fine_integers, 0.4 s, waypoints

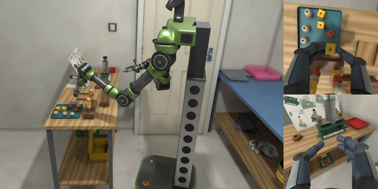R 502 -555 121, 93 -14 -34, -15 -99 0, 32, tips 0 -26 146, 12 24 147, -12 24 147. L 716 56 127, 35 9 -93, 24 -97 0, 23, tips 0 20 145, 12 -21 147, -12 -21 146. Base. Camera -45 1581 904, 16 -89 -42, -98 -20 4
50237,-55532,12068,24989,-1840,17466,3213,0,-2558,14591,1151,2352,14688,-1152,2378,14662,71597,5559,12652,-30189,-3747,-5623,2332,0,1982,14537,1152,-2067,14652,-1151,-2053,14610,0,0,0

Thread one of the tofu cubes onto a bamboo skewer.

50239,-55528,12067,24995,-1837,17461,3216,0,-2564,14587,1151,2362,14683,-1152,2388,14657,66169,-9707,21023,-30186,-3803,-5588,2009,0,1784,14490,1151,-1957,14553,-1151,-1900,14561,-1,0,-3
